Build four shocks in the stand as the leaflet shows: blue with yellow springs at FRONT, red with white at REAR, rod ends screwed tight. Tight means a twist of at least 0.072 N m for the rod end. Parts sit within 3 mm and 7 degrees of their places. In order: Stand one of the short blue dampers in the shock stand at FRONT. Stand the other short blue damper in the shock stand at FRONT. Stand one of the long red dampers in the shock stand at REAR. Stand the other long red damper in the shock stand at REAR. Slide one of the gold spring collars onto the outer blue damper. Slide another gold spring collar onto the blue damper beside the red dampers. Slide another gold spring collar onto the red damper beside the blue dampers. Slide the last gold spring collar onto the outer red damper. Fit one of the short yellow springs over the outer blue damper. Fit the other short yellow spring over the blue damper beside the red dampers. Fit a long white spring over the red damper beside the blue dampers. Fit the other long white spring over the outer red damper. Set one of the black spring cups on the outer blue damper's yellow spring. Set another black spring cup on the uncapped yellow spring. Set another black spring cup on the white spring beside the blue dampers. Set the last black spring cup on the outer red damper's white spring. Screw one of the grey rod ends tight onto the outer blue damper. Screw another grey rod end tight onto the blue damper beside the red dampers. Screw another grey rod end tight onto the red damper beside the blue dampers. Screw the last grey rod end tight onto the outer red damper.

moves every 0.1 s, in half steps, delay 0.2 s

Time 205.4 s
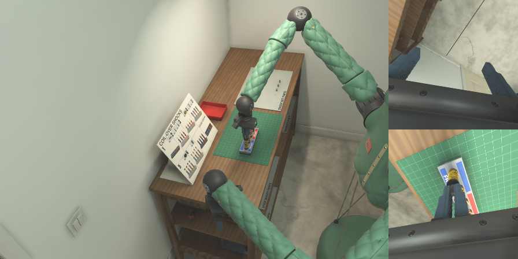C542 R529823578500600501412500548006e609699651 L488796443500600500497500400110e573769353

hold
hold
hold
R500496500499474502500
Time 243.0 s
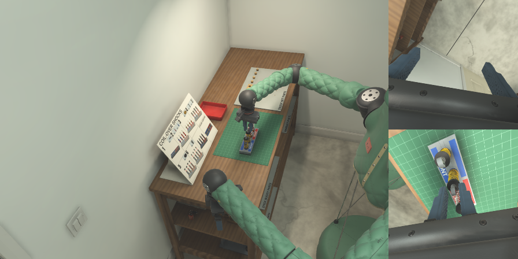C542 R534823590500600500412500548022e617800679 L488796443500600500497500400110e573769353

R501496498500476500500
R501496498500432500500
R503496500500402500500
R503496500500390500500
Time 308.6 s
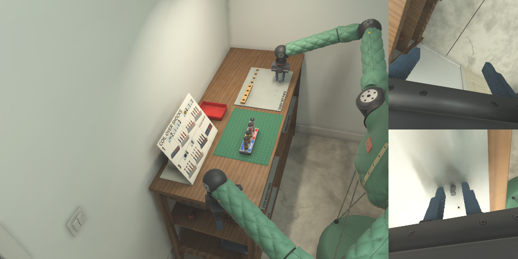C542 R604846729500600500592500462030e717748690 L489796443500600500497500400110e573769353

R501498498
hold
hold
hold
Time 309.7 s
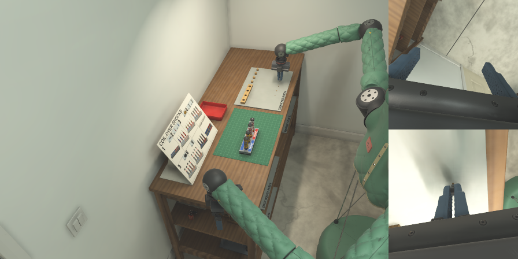C542 R603843728500600500592500462006e718749690 L488796443500600500497500400110e573769353

R475476449500510500500
R470480440499512502500
R466480432499514502500
R461476419500516500500
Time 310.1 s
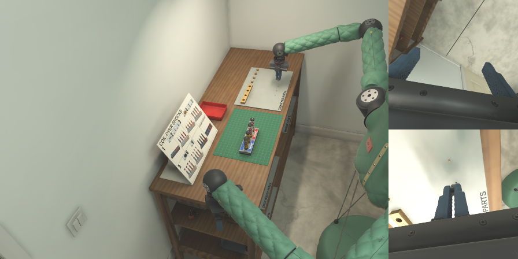C542 R598837719500600500590500456006e717748690 L488796443500600500497500400110e573769353

R459474412500518500500e466522513
R455474409500518500500e457532516
R453474407500518500500
R453476410500518500500
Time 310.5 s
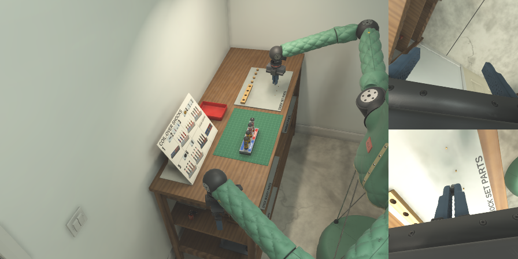C542 R590832702500600500583500445006e713750691 L488796443500600500497500400110e573769353

R453476407499518502500
R456474407499518502500
R457474408498518499500
R455474409498518499500
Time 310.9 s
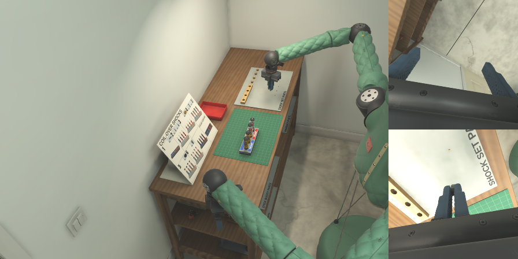C542 R579827682500600500575500434006e704755694 L488796443500600500497500400110e573769353

R453476407500518500500
R453474407500520500500
R455474409499518502500
R456476410499518502500
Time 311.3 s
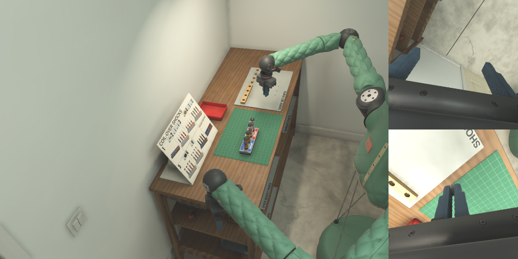C542 R570823664500600500566500425006e690764697 L488796443500600500497500400110e573769353

R456476410500518500500
R455474409500518500500
R456476413500518500500
R463478421500516500500e399542482
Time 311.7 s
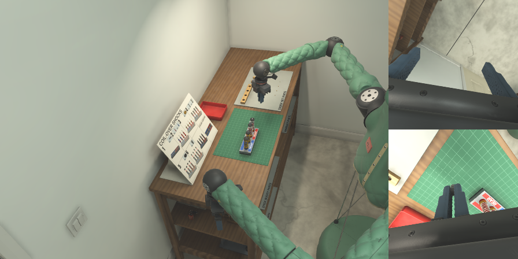C542 R558818641500600500553500415006e671775697 L488796443500600500497500400110e573769353

R469480434500512500500
R476482445499510502500
R481488455500508500500
R481492460500508500500
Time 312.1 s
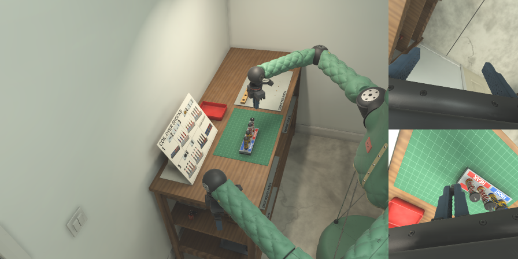C542 R549813625500600500542500409006e651783694 L488796443500600500497500400110e573769353

R481496460500508500500
R485504466500506500500
R489510472500504500500
R496506483
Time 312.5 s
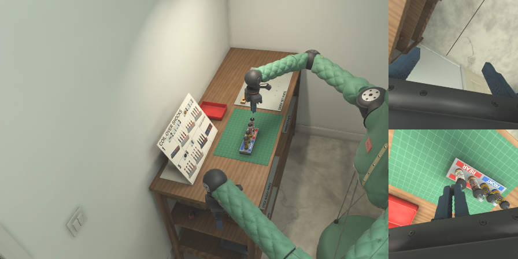C542 R544812616500600500536500407006e641787691 L489796443500600500497500400110e573769353

R501498493499502502500
hold
hold
R501508498
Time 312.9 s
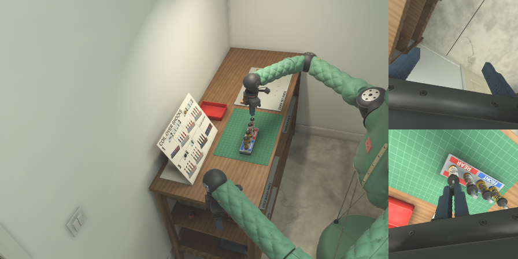C542 R542814612500600500534500406006e637789690 L488796443500600500497500400110e573769353

R501520498
R503518497
R503510497502500501500
R501508498
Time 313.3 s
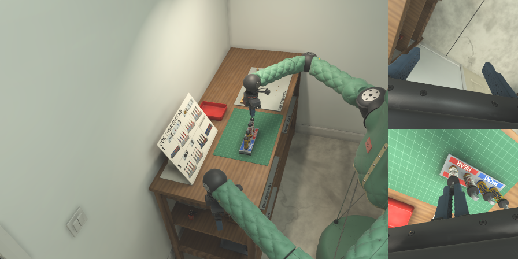C542 R542816612500600499534499406006e638789690 L488796443500600500497500400110e573769353

R501506498
R504502498
hold
R501500498
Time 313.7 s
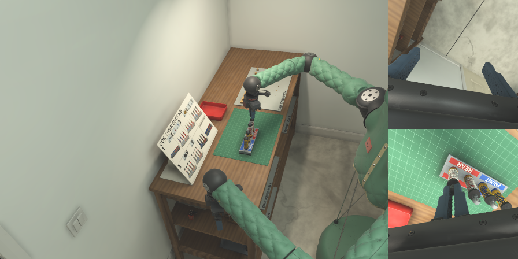C542 R542819612500600500534500406006e638790690 L489796443500600500497500400110e573769353

R501500498
hold
R503500497500506500500
R503500497500540500500
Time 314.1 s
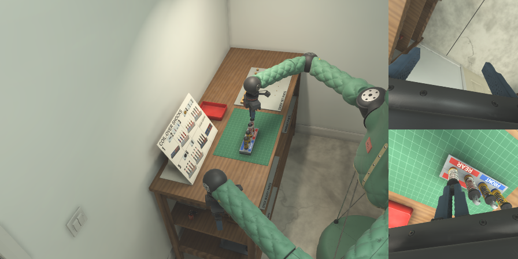C542 R542819612500600500534500406006e639790690 L489796443500600500497500400110e573769353

R501500498500578500500e490504497
R501500498500594500500
R504500498500596500500
R504500498500598500500
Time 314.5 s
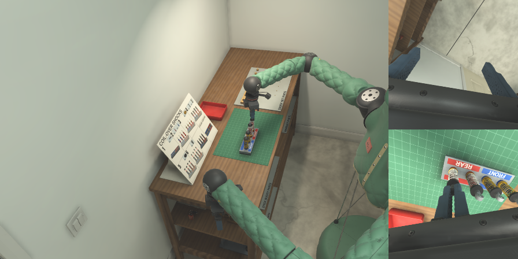C542 R542819612500600500513500401006e638790690 L488796443500600500497500400110e573769353

R501500498500598500500
R501500498500598500500e490506497
R503500497500598500500
R504500498500598500500
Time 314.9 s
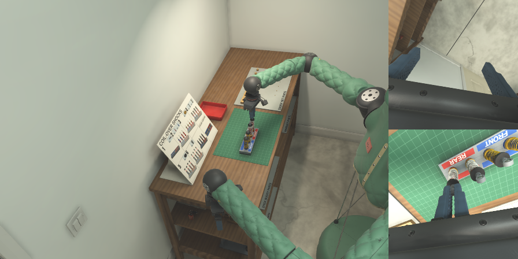C542 R542819612500600500436500423006e638790690 L488796443500600500497500400110e573769353

R503500500498596499500
R501500498498598499500
R503500497500600500500e488504495
R503500497500596500500
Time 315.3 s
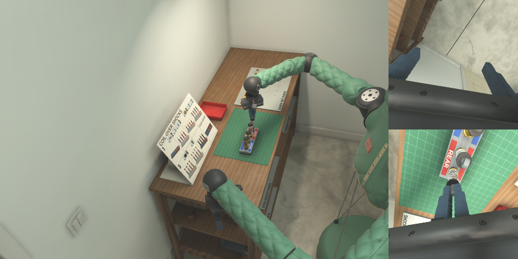C542 R542819612500600500401500486006e639790690 L488796443500600500497500400110e573769353

R504500498500588500500
R503500500500556500500
hold
R501500498500504497500
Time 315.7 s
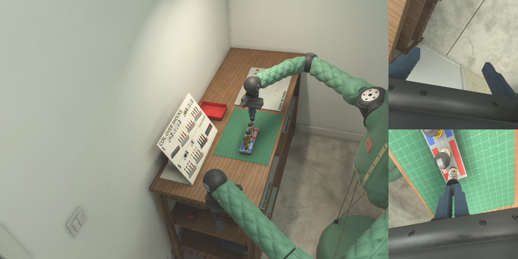C542 R542819612499600500416500555006e639790690 L489796443500600500497500400110e573769353

R503500497
hold
R504500498500500500516
hold
